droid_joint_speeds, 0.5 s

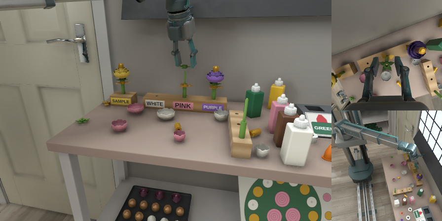R joints -46 95 175 178 9 -77 -27, 637 655 961, 10 32 -94, 95 -30 0, 41. Torso joints 615. Base. Camera 737 -37 1077, -22 90 -38, 97 23 -1

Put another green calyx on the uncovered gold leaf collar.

[0.00, -0.02, 0.000, 0.000, 0.00, 0.02, 0.00, 0.65, 0.000, 0.000, 0.000, 0.000]
